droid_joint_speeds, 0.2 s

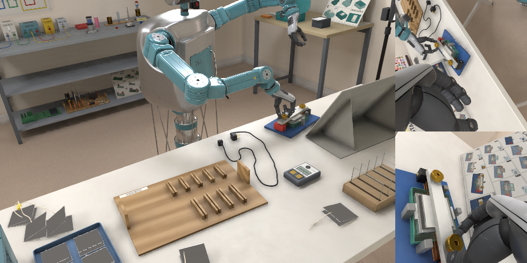R joints 72 27 -76 89 50 -61 35, 560 -66 73, 0 0 -100, 88 48 0, 10, tips 12 29 124, 19 65 125, 6 44 69. L joints 122 75 -105 107 102 -63 -78, 496 368 271, 61 29 -73, 0 93 36, 22, tips 15 -28 124, 24 -65 125, 7 -66 125. Torso joints 388. Base. Camera 959 -1382 785, -47 73 -50, 86 51 -6

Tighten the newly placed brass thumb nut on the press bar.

[0.00, 0.00, 0.00, 0.00, 0.00, 0.00, 0.00, 1.00, 0.001, -0.024, 0.006, -0.008, 0.023, 0.005, 0.000, 0.000, 0.000, 0.00, 0.00, 0.00, 0.00, 0.00, 0.00, 0.00, 0.77, 0.000, 0.000, 0.000, 0.000, 0.000, 0.000, 0.000, 0.000, 0.000, 0.000, 0.000, 0.000, 0.00]
